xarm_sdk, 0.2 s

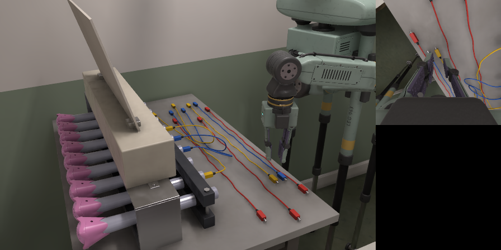R 598 217 95, 0 0 -100, 81 -59 0, 23. Base. Camera 1235 771 600, -48 -75 -45, -83 56 -4
arm.set_servo_cartesian([598.1, 217.2, 95.0, 179.9, 0.1, 53.8])
arm.set_gripper_position(164)
base.move(0.0, 0.0, 0.0)

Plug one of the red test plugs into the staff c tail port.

arm.set_servo_cartesian([581.0, 250.4, 92.6, 180.1, 0.0, 63.0])
base.move(0.1, 0.0, 0.0)
